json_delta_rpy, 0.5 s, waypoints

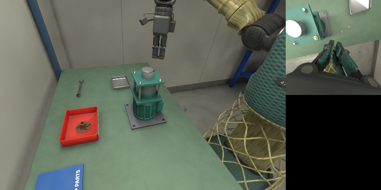R 551 -335 1015, 0 0 -100, -63 -78 0, 8. Camera 869 151 1234, -37 -70 -61, -90 43 5

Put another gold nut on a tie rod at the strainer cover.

{"arm": {"position": {"x": 87.5, "y": 70.7, "z": 20.1}, "rotation": {"roll": 0.1, "pitch": 0.0, "yaw": 45.6}, "grip": 0.00}}
